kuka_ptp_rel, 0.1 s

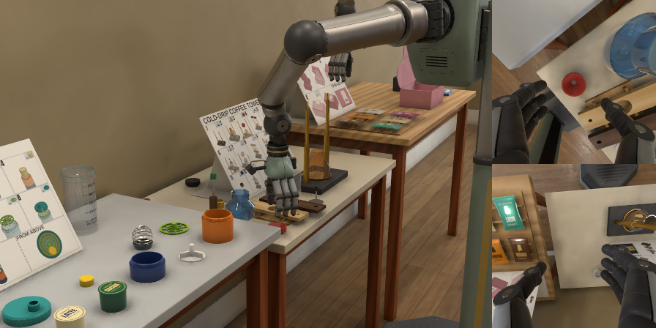R joints 128 53 -136 102 -72 19 44, 517 -373 331, 0 0 -100, 0 100 0, 86, tips 0 -53 145, 23 51 147, 0 51 147, -23 51 147. L joints 85 64 -123 108 -55 -13 -88, 401 371 82, -1 0 -100, 78 -63 -1, 84, tips 0 52 145, 23 -50 147, 0 -50 147, -23 -50 147. Torso joints 794. Base. Camera -408 1949 732, 48 -83 -29, -87 -50 -1

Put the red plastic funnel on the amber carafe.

R: GRIP(86.6)
L: PTP_REL {A1 -0.77, A2 -0.42, A3 -0.12, A4 -0.66, A5 0.83, A6 -0.16, A7 -0.27}
